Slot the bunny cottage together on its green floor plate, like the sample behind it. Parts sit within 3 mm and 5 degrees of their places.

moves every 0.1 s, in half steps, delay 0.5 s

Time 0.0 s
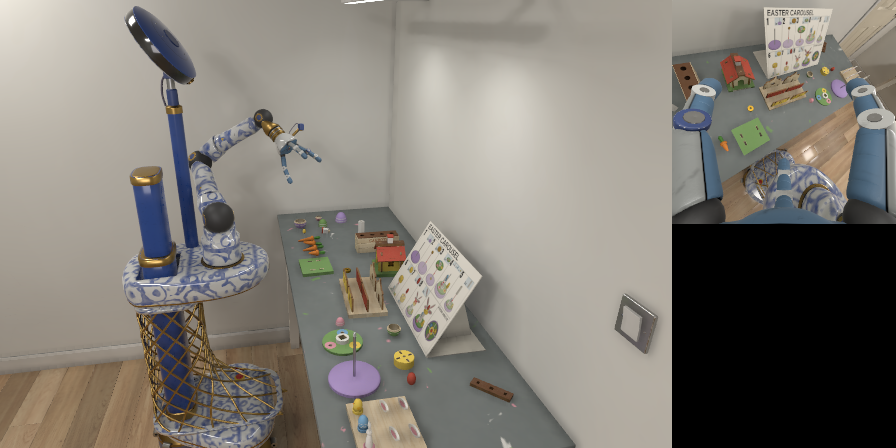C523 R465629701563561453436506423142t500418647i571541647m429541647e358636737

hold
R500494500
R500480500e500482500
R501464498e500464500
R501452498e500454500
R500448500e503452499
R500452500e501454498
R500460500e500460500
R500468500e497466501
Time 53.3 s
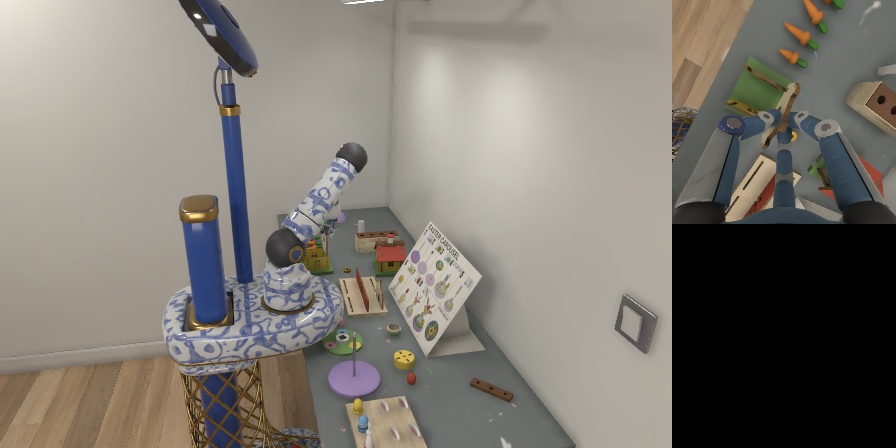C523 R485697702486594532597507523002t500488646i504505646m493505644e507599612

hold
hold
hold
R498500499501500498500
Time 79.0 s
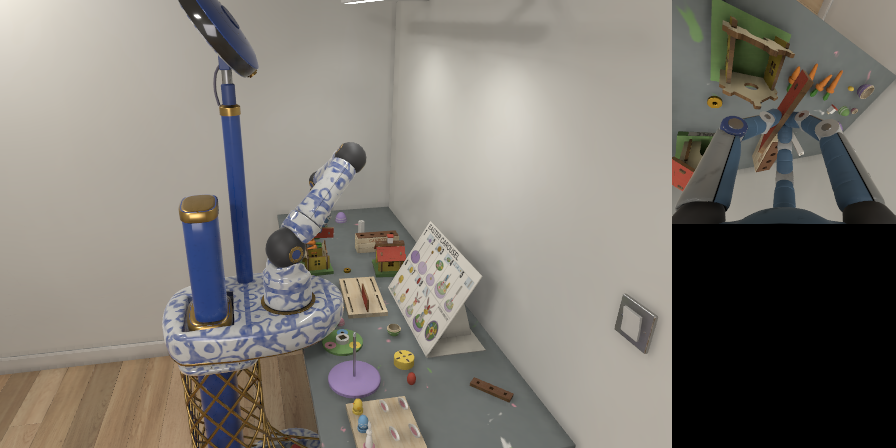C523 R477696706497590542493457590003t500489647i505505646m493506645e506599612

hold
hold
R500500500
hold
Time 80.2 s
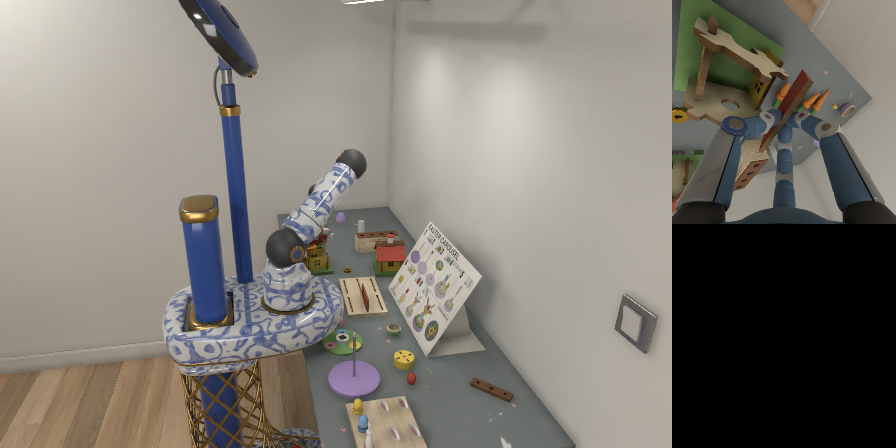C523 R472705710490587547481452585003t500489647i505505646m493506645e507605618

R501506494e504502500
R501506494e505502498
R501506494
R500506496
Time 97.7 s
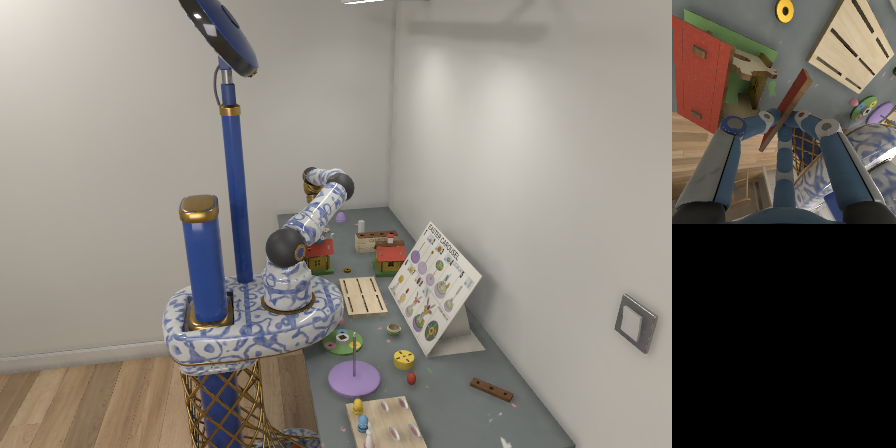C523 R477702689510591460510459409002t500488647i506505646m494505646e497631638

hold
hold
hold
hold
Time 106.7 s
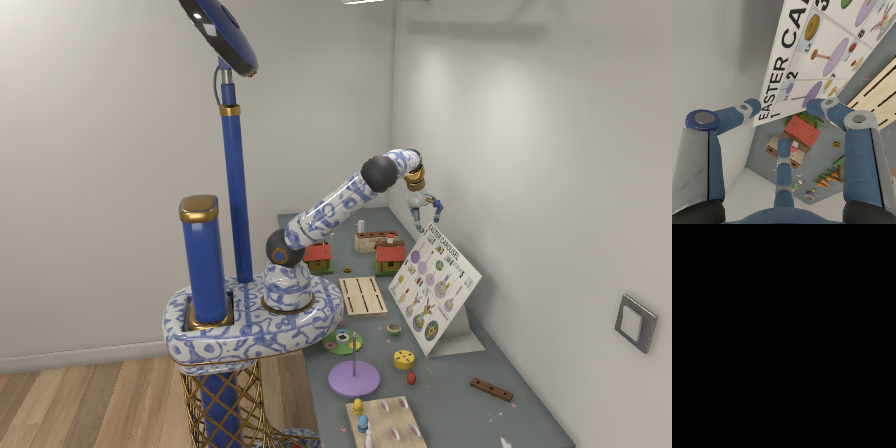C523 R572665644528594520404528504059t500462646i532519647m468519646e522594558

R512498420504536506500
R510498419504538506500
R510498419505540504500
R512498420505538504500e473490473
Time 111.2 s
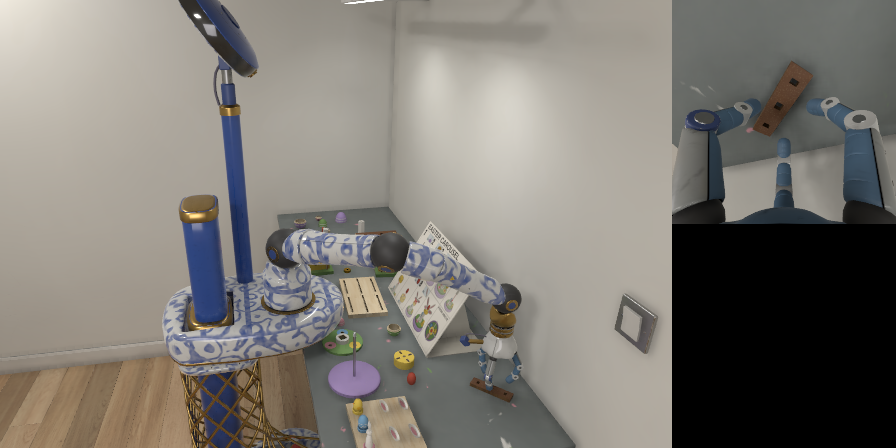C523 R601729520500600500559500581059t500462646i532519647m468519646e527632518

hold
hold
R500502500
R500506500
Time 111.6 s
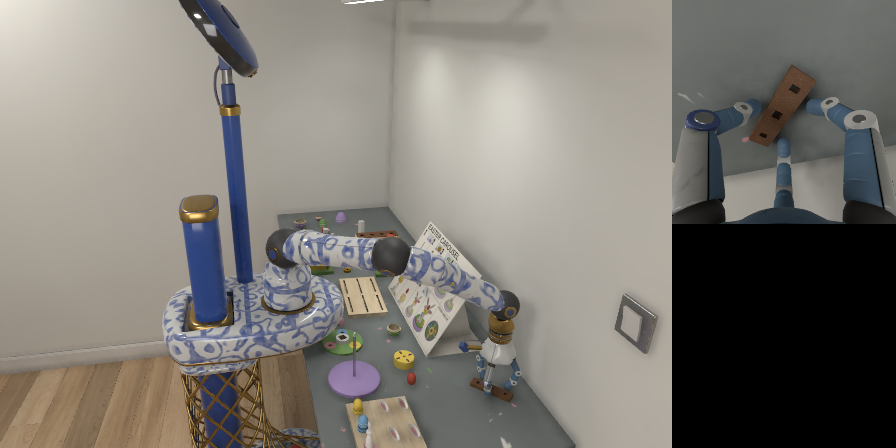C523 R601733520500600500559500581059t500462646i532519647m468519646e528634518

R500508500
R500506500
R500506500
R498508499
R500500500
hold
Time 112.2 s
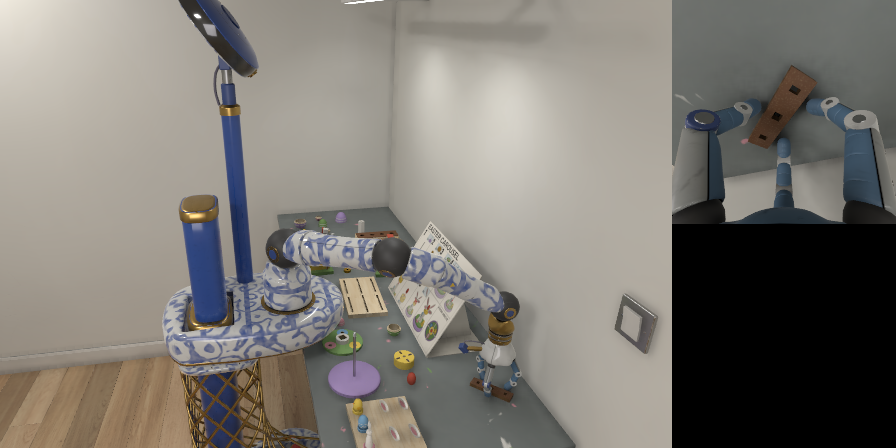C523 R601734520500600500559500581059t500462646i532519647m468519646e528635518

hold
hold
hold
hold
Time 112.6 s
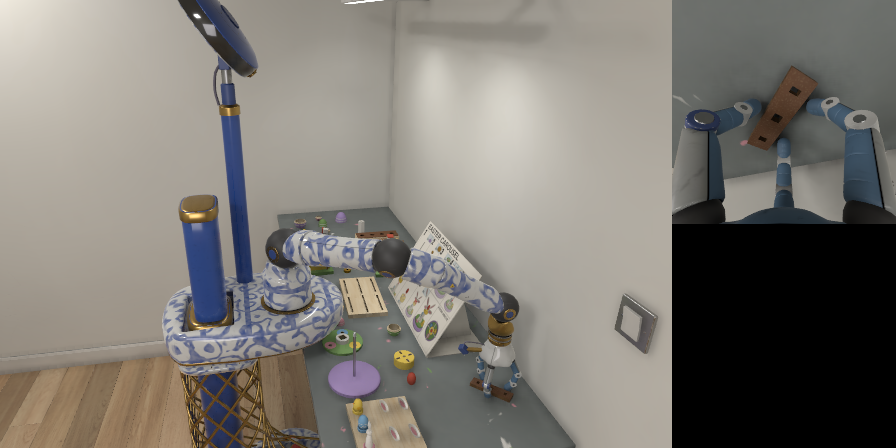C523 R601734520500600500559500581059t500462646i532519646m467519646e528635518

Rt500502500i498499500m502499500
Rt500504500i496498500m504498500
R498500499t500504500
Rt500504500i496498500m504498500
Rt500504500i496498500m504498500
Rt500504500i496498500m504498500
Rt500504500i496498500m504498500
Rt500504500i496498500m504498500
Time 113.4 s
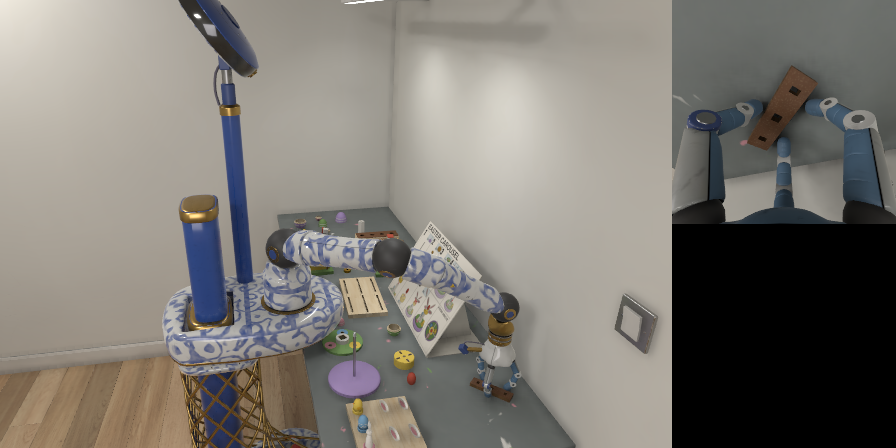C523 R601734520500600500559500581055t500465646i530518646m469518646e528635518

Rt500504500i496497500m504498500
Rt500499500m504497500
Ri496497500m499500500
Ri496497500
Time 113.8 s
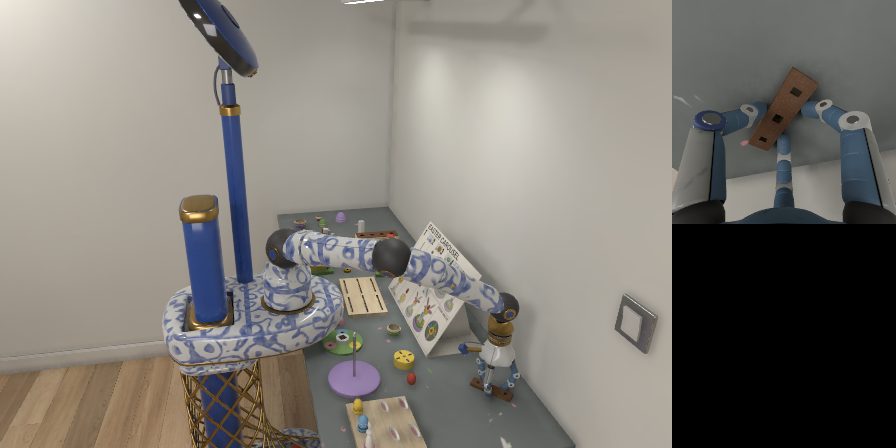C523 R601734520500600500559500581045t500470646i526515646m474515646e528635518

Rt500503499i499499499m502498499
Rt500507498i496497498m507495498
hold
Rt500505499m504497499
Ri498496499m501497499
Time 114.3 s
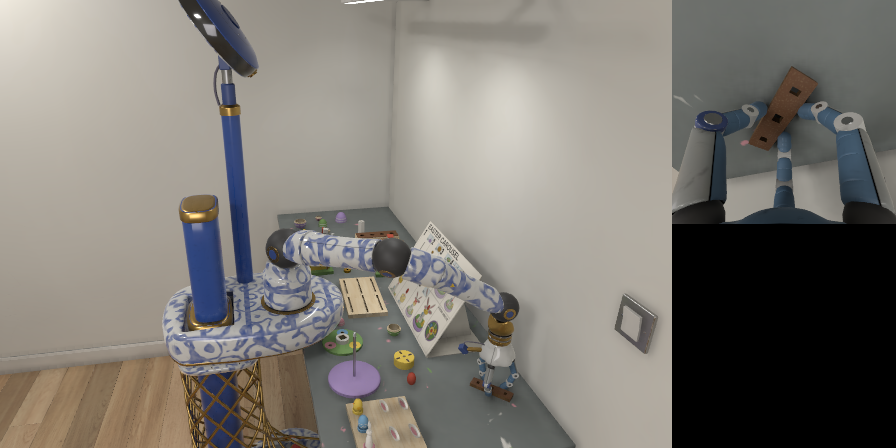C523 R601734520500600500559500581040t500469647i522513647m477514647e528635518

hold
hold
R500492500
R500484500
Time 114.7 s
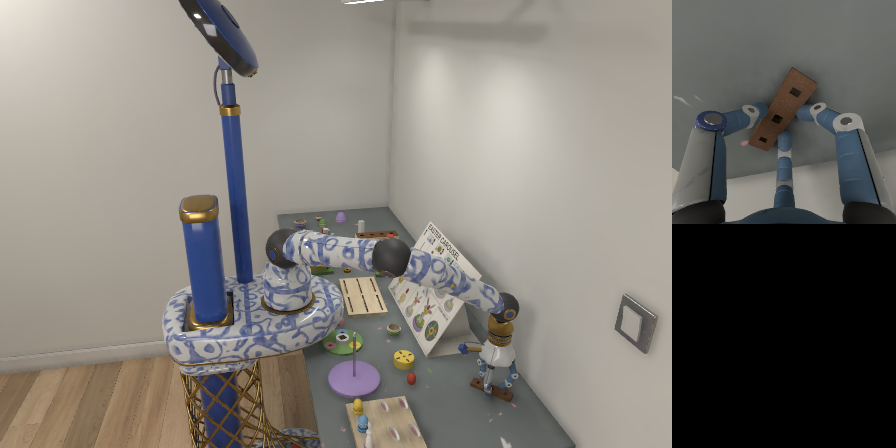C523 R601734520500600500559500581036t500471646i520513646m480513646e528635518

R500470500
R500458500
R500450500i499496499m500496500
R500452500
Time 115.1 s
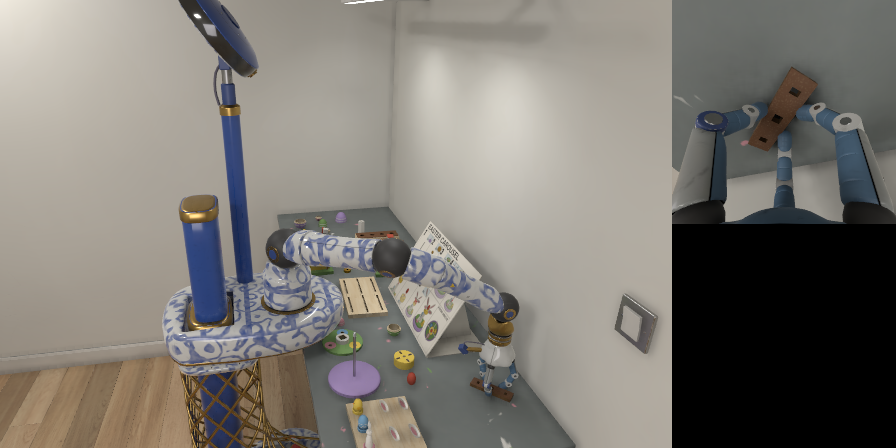C523 R601734520500600500559500581036t500470647i520513646m480513646e528635518

R500464500
R501478503
R501490503
R500496500
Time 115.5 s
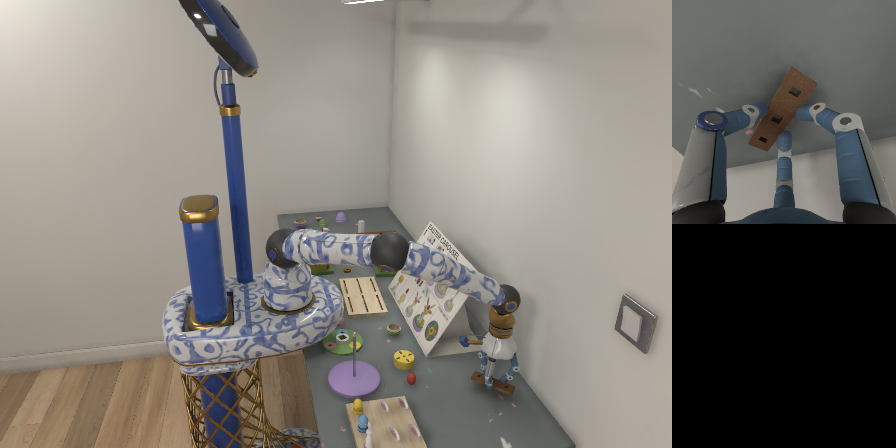C523 R601727520500600500559500581036t500470647i520513646m480513646e527631518

hold
hold
hold
R491490500499498497500
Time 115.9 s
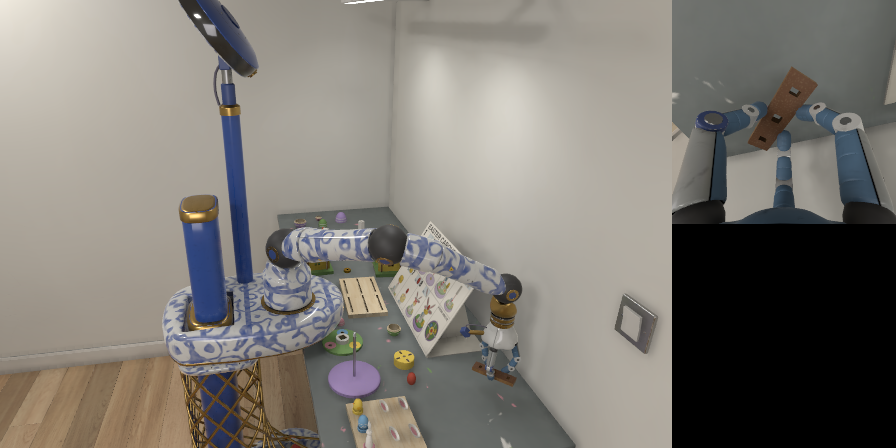C523 R601720520500600500559500581036t500470647i520512646m479512646e526627518

R478476499498494495500
R456458496496486489500
R435450498493478486500e430416471
R430446506492472488500
R436446515491468490500
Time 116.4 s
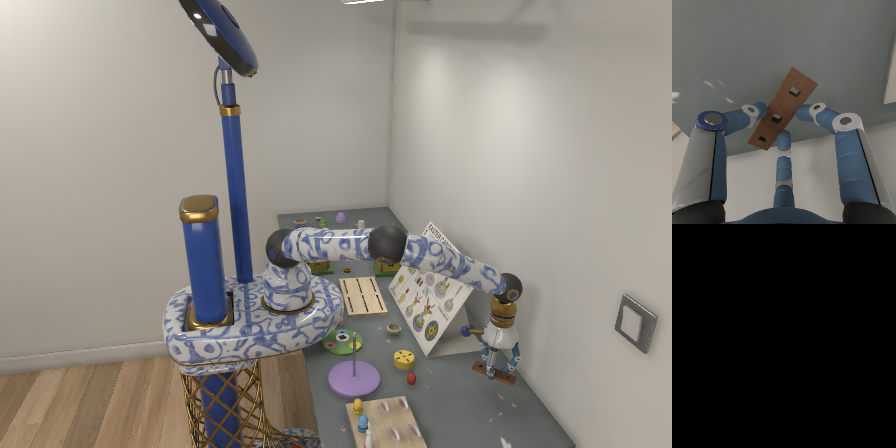C523 R601720520500600500559500581036t500470647i520512646m479512646e526626518

R457448529494466493500
R476452535495466496500
R490464533496474498500
R498476525497484501500
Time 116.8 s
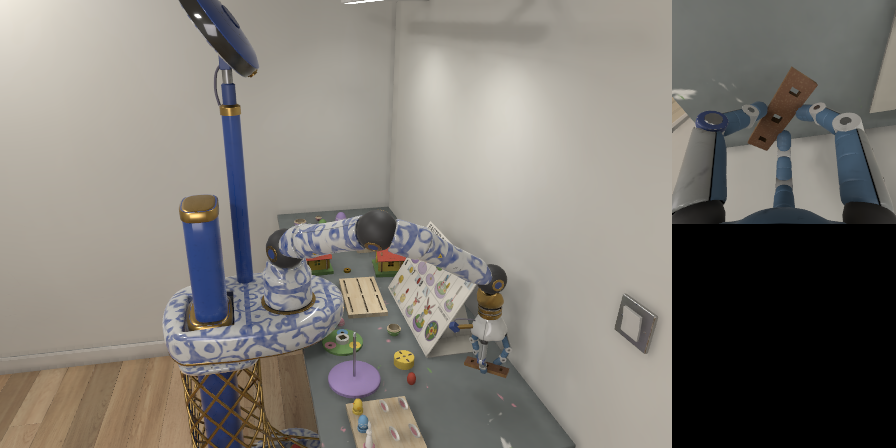C523 R593713520507600497551499586036t500470647i520512646m479512646e516613514

R501488512499492502500
hold
hold
hold
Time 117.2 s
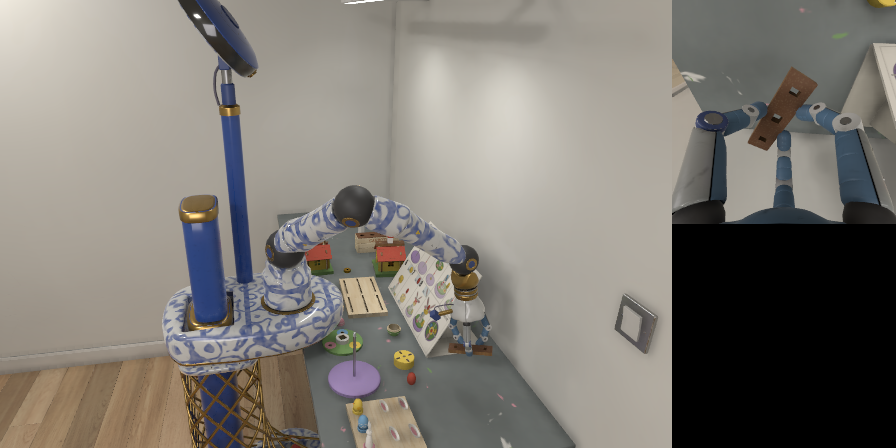C523 R583702525515599495528501596036t500470647i520512646m479512646e504599515

B499501500
B498504500
B497507500
B495510500
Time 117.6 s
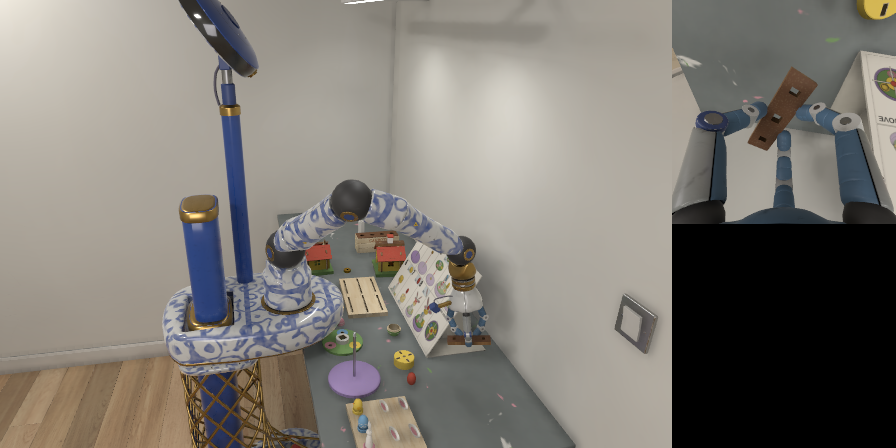C523 R583699528515599494521502598036t500470647i520512646m479512646e504597516

B494513500
B493516500
B491519500
B490521500
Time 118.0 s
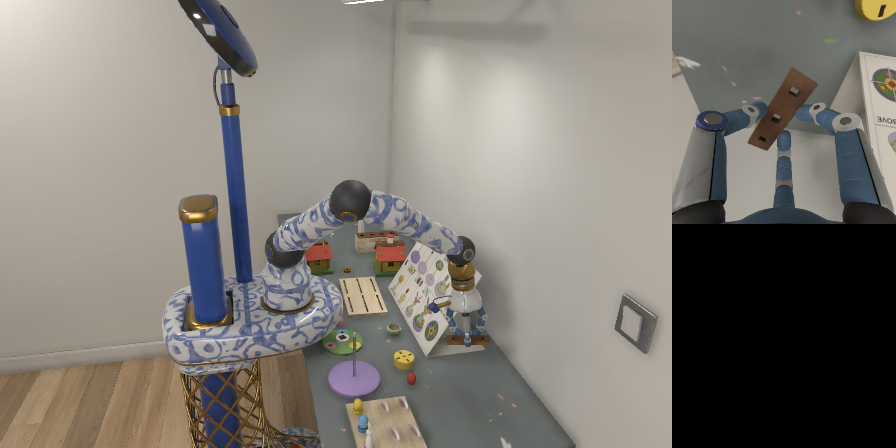C523 R582699529515599495521502598036t500470647i520512646m479512646e503597516

B489524500
B488526501
B486529501
B485531500
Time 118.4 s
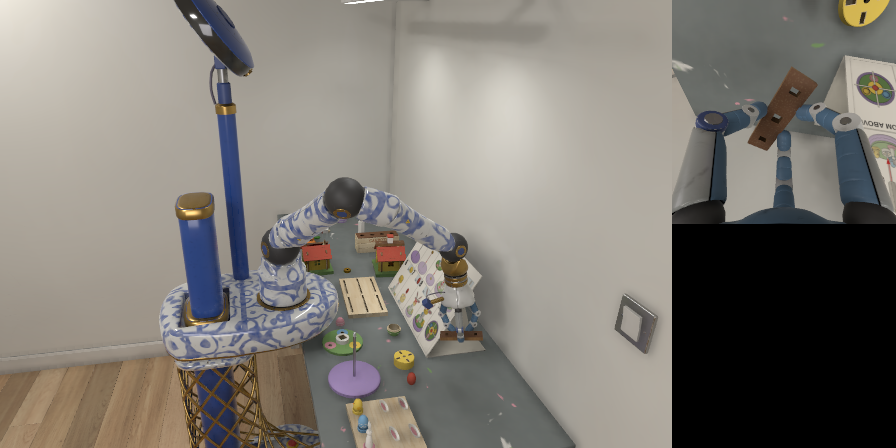C523 R578699534515599495521502598036t500470647i520512646m479512646e500597521

B484534500
B483536500
B482538500
B481539500
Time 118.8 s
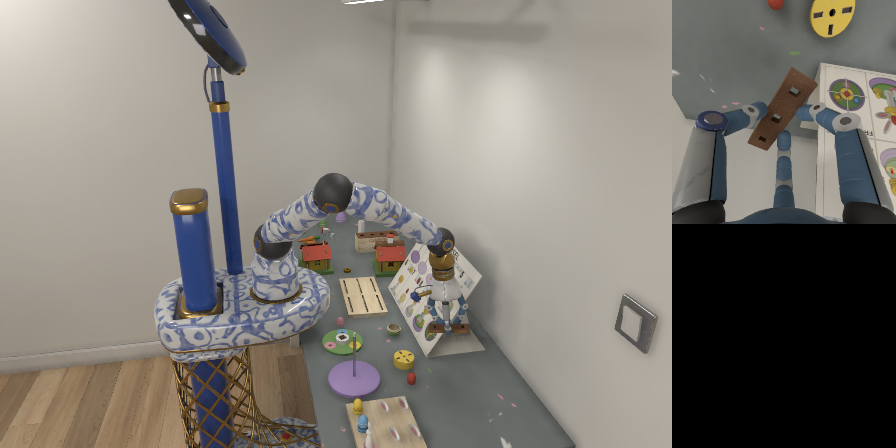C523 R571699544515599495521502598036t500470647i520512646m479512646e493597530

B480541500
B480543501
B479544501
B478546500
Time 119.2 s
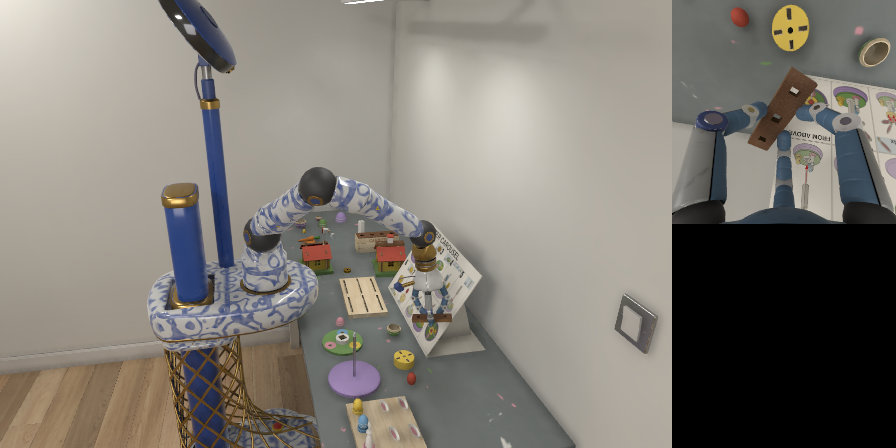C523 R561699557515599495521502598036t500470647i520512646m479512646e484597543

B477547500
B477548500
B477549500
B477550500
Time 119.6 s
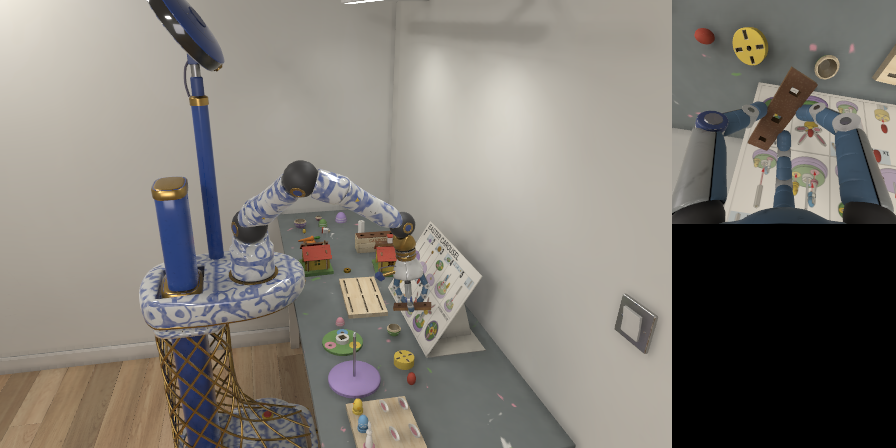C523 R550699573515599495521502598036t500470647i520512646m479512646e472597558

B477550501
B476550501
B476550500
B476550500
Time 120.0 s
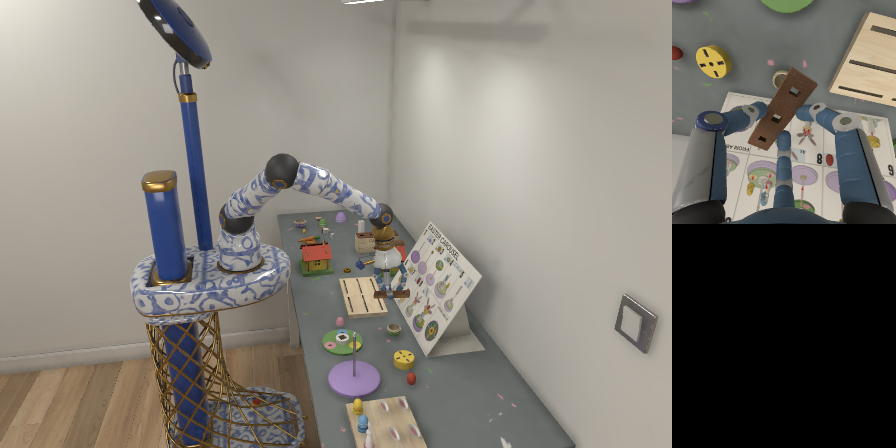C523 R536699590515599495521502598036t500470647i520512646m479512646e459597576

B476550500
B476550501
B477550501
B477549500
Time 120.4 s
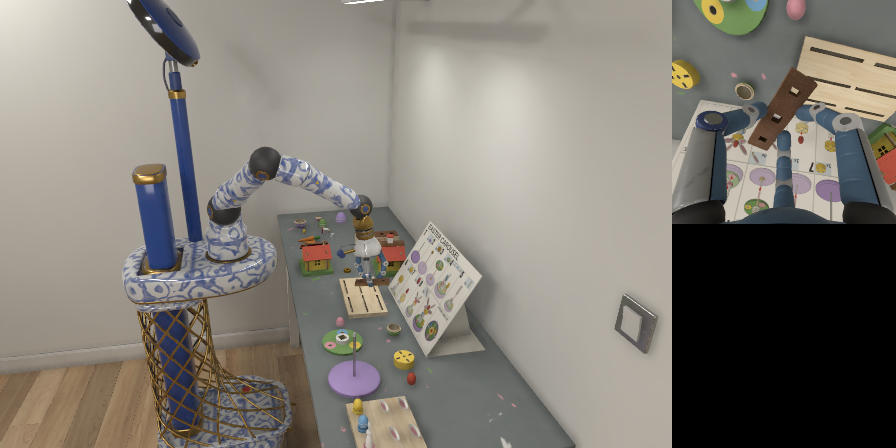C523 R522699610515599495520502598036t500470647i520512646m479512646e445597595

B478547500
B478546500
B479545500
B479544500
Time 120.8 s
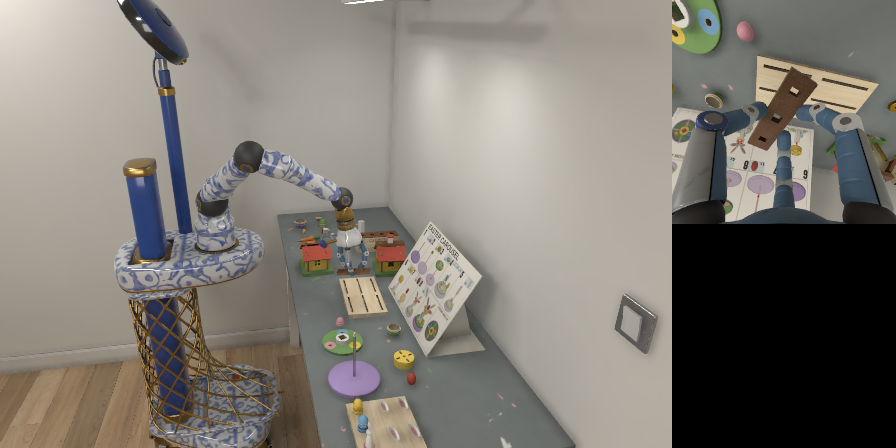C523 R507699629515599495520502598036t500470647i520512646m479512646e430597614

R499498502 B480541501
B481540501
B482539500
B482537500
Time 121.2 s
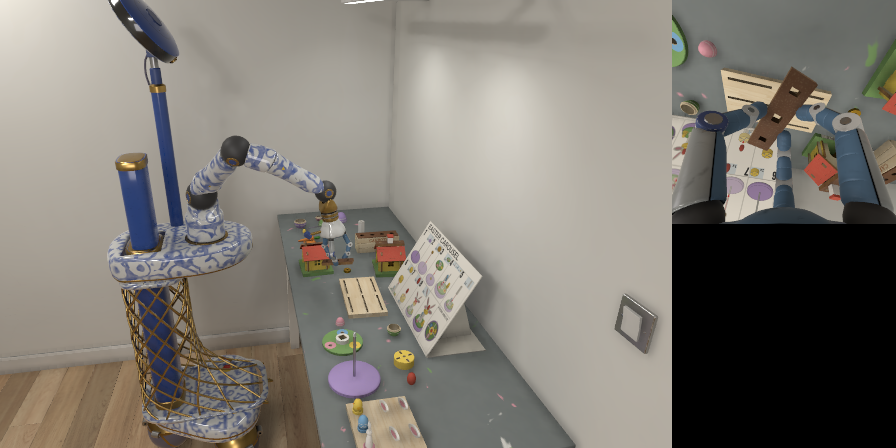C523 R494699647515599495520502598036t500470647i520512646m479512646e417597632

B483535500
B485532500
B486530500
B487527501
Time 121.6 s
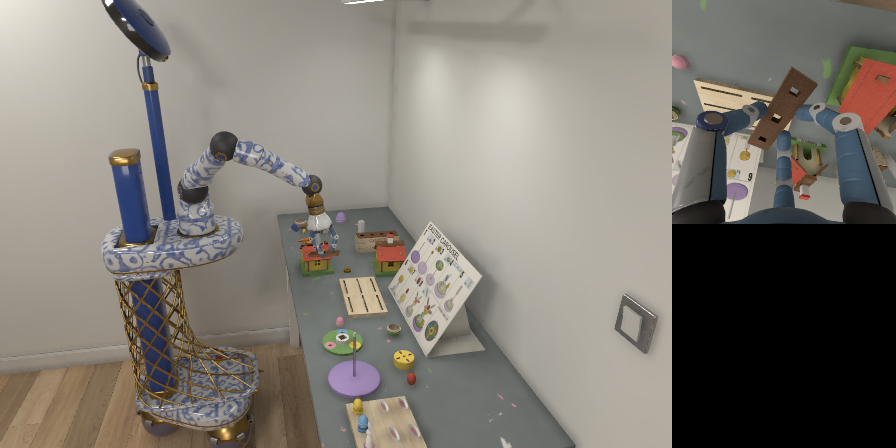C523 R482699663515599495520502598036t500470647i520512646m479512646e405597648

B488525500
B489523500
B491520500
B492517500
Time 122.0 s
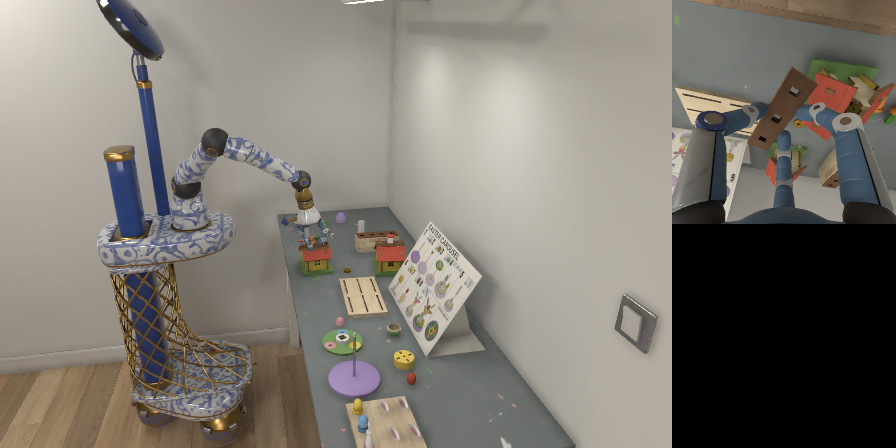C523 R472699676515599495520502598036t500470647i520512646m479512646e395597662

B493514500
B494511500
B496508500
B498506500
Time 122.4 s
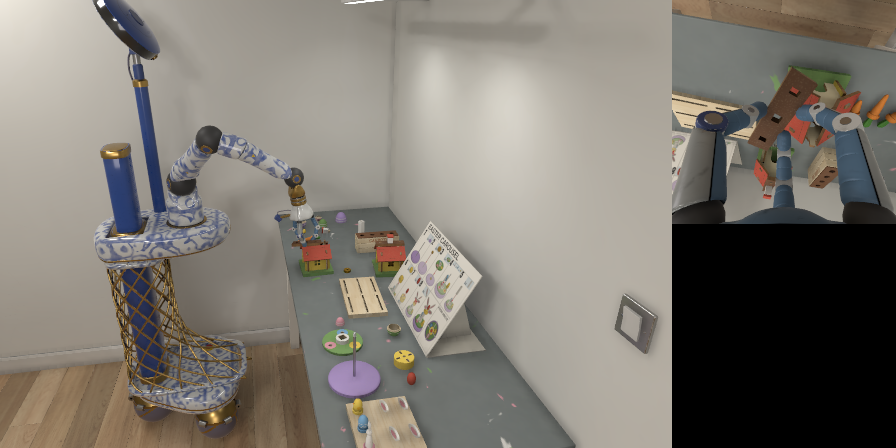C523 R465699685515599495520502598036t500470647i520512646m479512646e387597671

hold
R500500500
hold
hold
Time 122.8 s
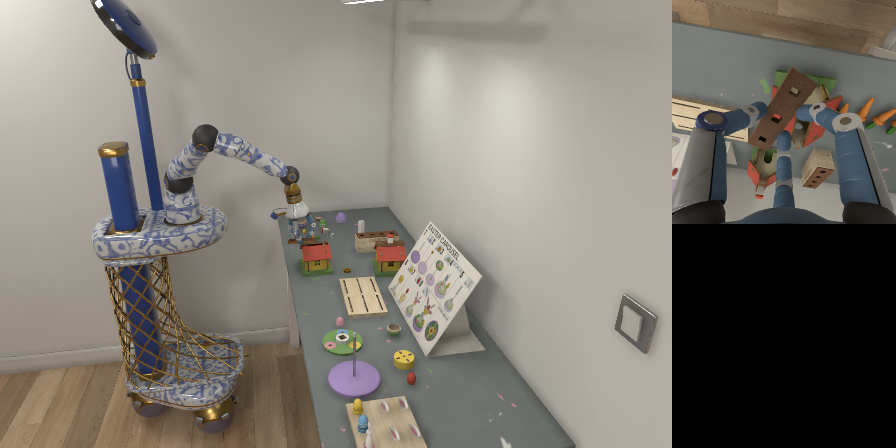C523 R461699690515599495520502598036t500470647i520512646m479512646e383597677

hold
hold
hold
R502500505499496502500
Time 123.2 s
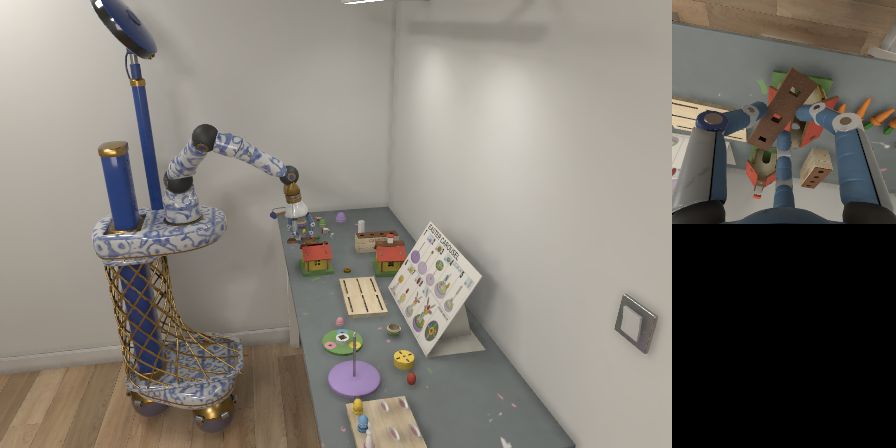C523 R461699691515599495520502598036t500470647i520512646m479512646e382597678

R505500513500490504500
R508502526499482506500
R511502535500474509500
R513502541500470511500
R514502543500470511500
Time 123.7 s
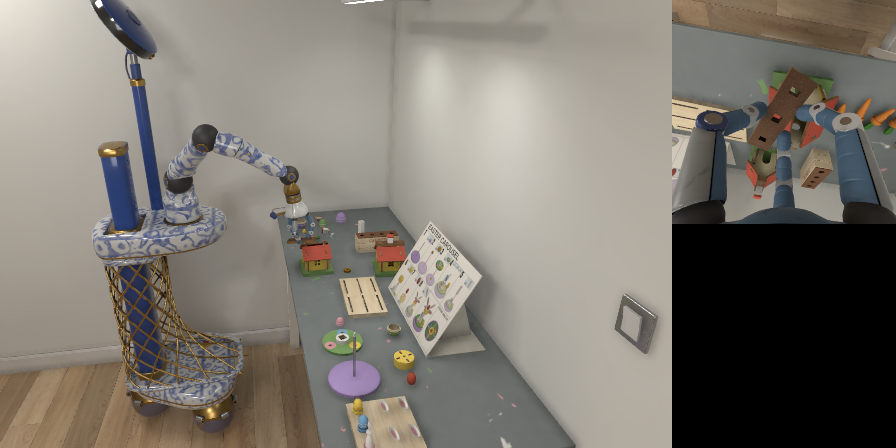C523 R461699691515599495520502598036t500470647i520512646m479512646e382597678

R514502541500470511500
R513504539500472509500
R509502528501478507500
R504500519500486504500
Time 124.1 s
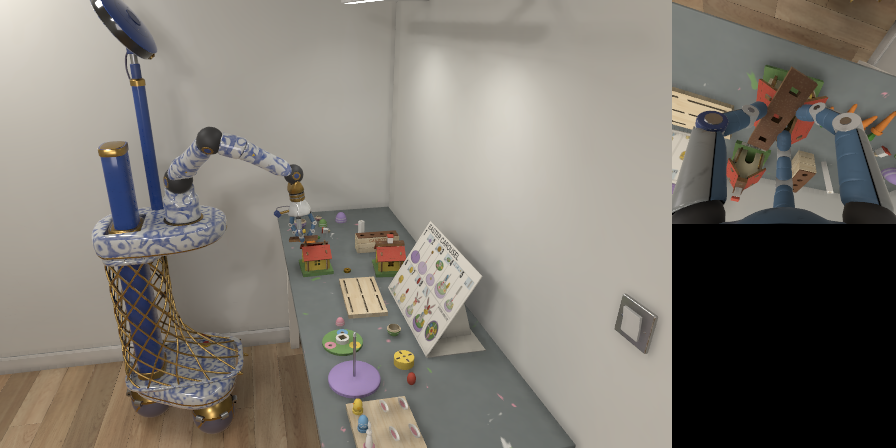C523 R463699697510599497505503600036t500470647i520512646m479512646e386600679

R503500508
hold
R500500500
R500498500500500500500
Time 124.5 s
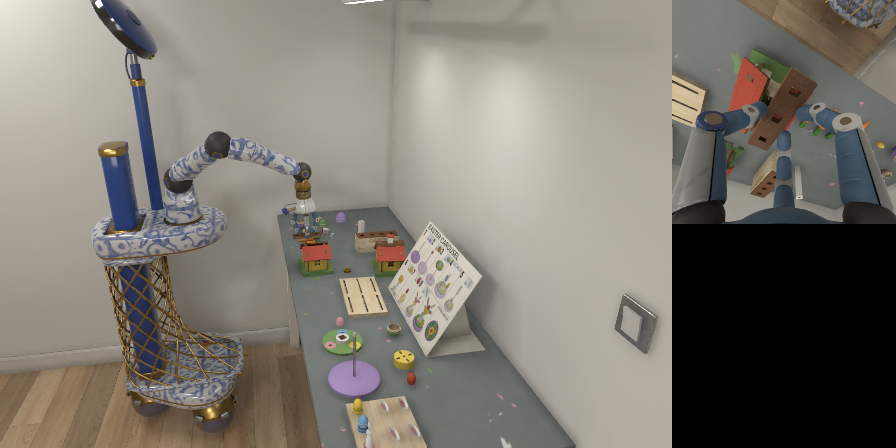C523 R465700705503600498483503599036t500470647i520512646m479512646e392604681

hold
hold
hold
R503502497
R512504492
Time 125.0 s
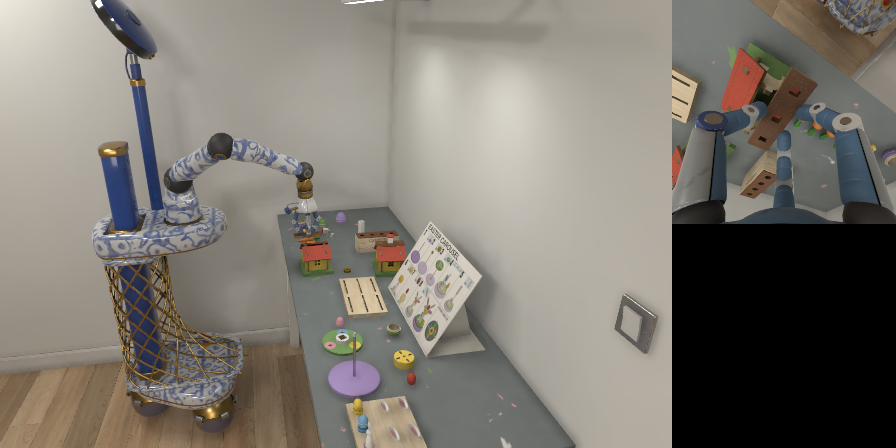C523 R466700707502600498479502598036t500470647i520512646m479512646e394606682

R521504487
R527506484
R527506484
R523508488
R512508492
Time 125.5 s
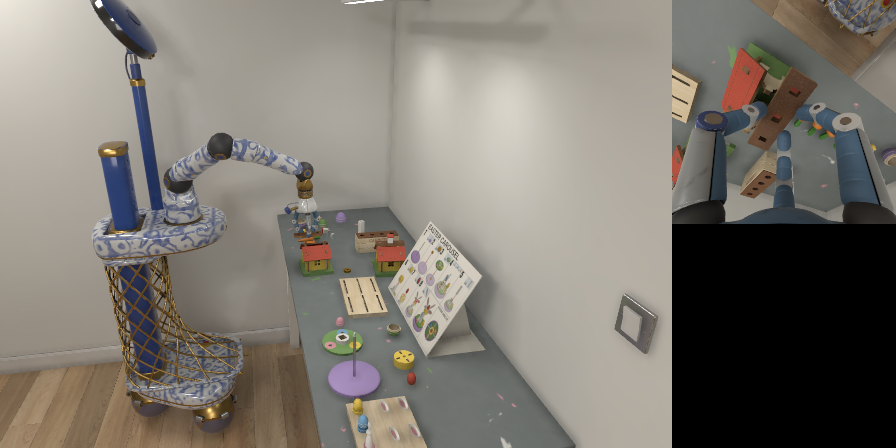C523 R466700707502600498479502598036t500470647i520512646m479512646e394606682

R506506496500500500500
R503502499
hold
R500500500
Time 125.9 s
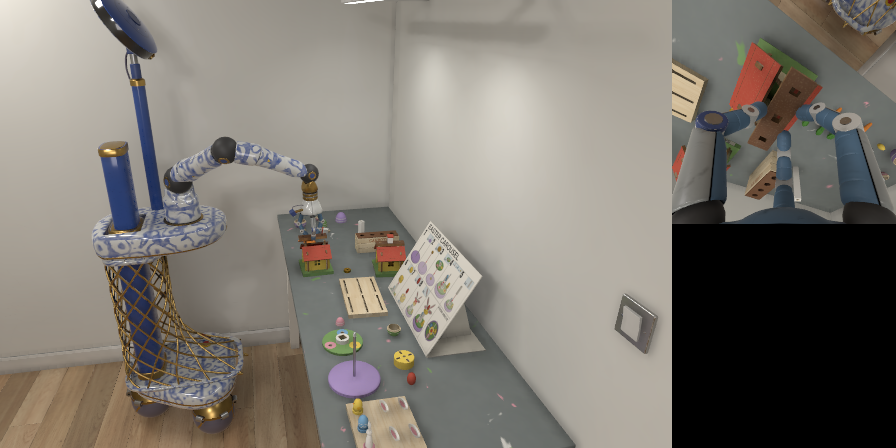C523 R471701704501600498479502598036t500470647i520512646m479512646e398610683

hold
hold
R500500500
R500502500
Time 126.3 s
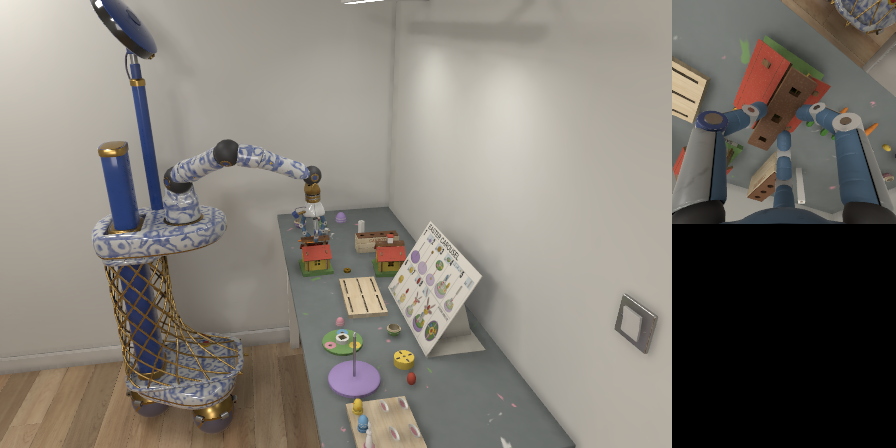C523 R473703703501600498479502598036t500470647i520512646m479512646e399612683

R498504499
R498504499
R500504500
R500504500
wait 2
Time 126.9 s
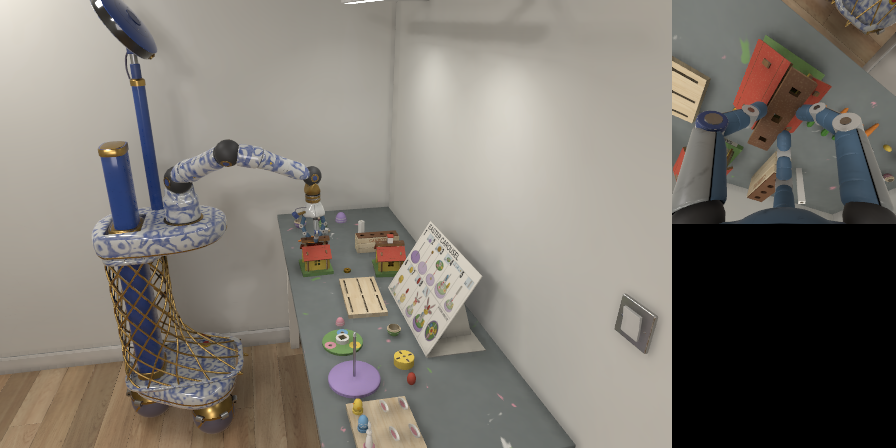C523 R473703703501600498479502598036t500470647i520512646m479512646e399612683

hold
hold
hold
R500502500
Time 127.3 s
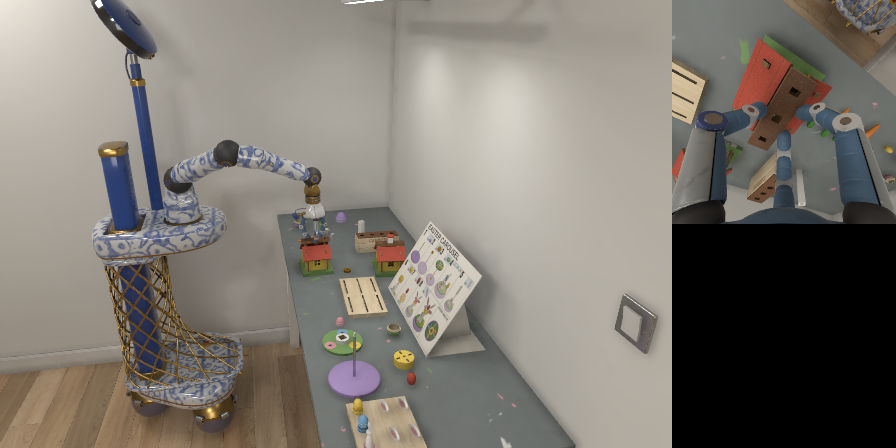C523 R473704703501600498479502598036t500470647i520512646m479512646e399613683

R500504500
R500504500
R500506500
R499506502
R499506502
R500506500
R500506500e502510495
